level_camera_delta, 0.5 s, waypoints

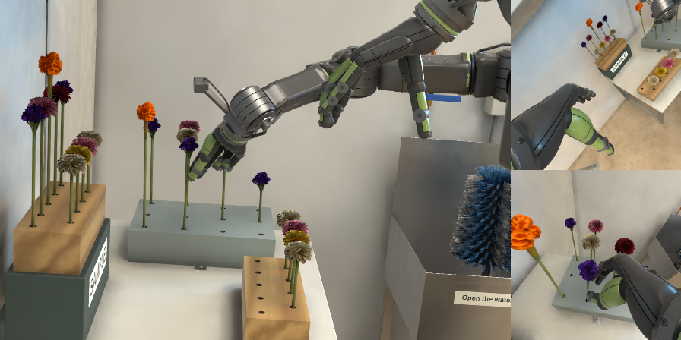R -82 444 1610, -52 85 7, 14 0 99, 19, tips 15 30 125, 24 64 125, 6 64 125, -9 40 66, -22 39 59. L 168 204 1037, 0 100 0, 95 0 -31, 96, tips 15 12 123, 21 -106 124, 4 -106 125, -13 -107 122, -28 -104 102. Base. Camera 631, 2 26 97, 100 -8 0

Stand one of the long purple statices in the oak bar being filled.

R483500503501500501496t500502500i500497500m500497500r499500500l500500500 L500500500500500500500 B500500500
